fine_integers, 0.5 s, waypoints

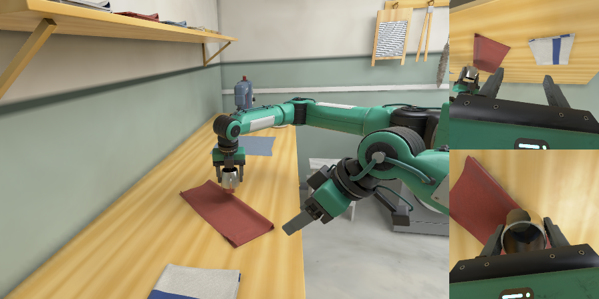R 459 -642 90, -11 -17 -98, -84 55 0, 67. L 582 -200 214, 21 -61 -77, 94 34 -1, 70. Camera 928 113 522, -48 -81 -34, -85 53 -5
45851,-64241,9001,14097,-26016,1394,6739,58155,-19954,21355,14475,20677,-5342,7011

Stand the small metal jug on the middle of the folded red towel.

52254,-61537,6380,14121,-26026,1453,5762,58133,-19937,21361,14477,20667,-5349,7011
